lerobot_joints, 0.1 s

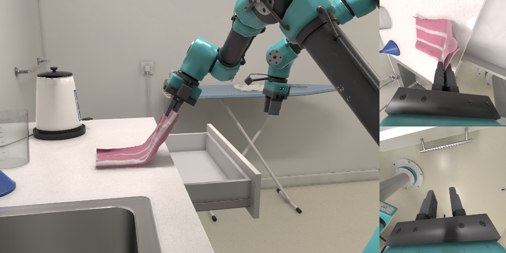R joints 0 24 107 -21 45 -36, 588 -325 999, 9 10 -99, 76 -65 1, 30. L joints -25 42 94 -58 60 19, 709 87 1047, 33 38 -86, -57 -65 -50, 3. Camera -2 897 1289, 60 -76 -26, -79 -62 0
{"right_j1.pos": -0.2, "right_j2.pos": 24.4, "right_j3.pos": 107.3, "right_j4.pos": -20.7, "right_j5.pos": 44.9, "right_j6.pos": -36.2, "right_grip.pos": 31, "left_j1.pos": -25.0, "left_j2.pos": 42.3, "left_j3.pos": 93.8, "left_j4.pos": -58.1, "left_j5.pos": 59.7, "left_j6.pos": 18.6, "left_grip.pos": 3}

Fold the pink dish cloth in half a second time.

{"right_j1.pos": -0.2, "right_j2.pos": 24.4, "right_j3.pos": 107.3, "right_j4.pos": -20.7, "right_j5.pos": 44.9, "right_j6.pos": -36.2, "right_grip.pos": 32, "left_j1.pos": -24.3, "left_j2.pos": 42.6, "left_j3.pos": 92.7, "left_j4.pos": -56.9, "left_j5.pos": 59.2, "left_j6.pos": 17.0, "left_grip.pos": 0}
